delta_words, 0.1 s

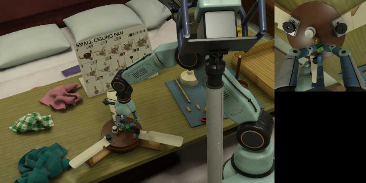R -114 1184 1155, 0 100 0, 72 0 70, 26, tips 0 -21 146, 18 11 147, -18 10 146. Base. Camera 1290, -4 65 76, 100 6 0

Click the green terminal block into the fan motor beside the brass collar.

R right 0 tipaway 0 close 9t500504500i496497500m504498500 B500500500
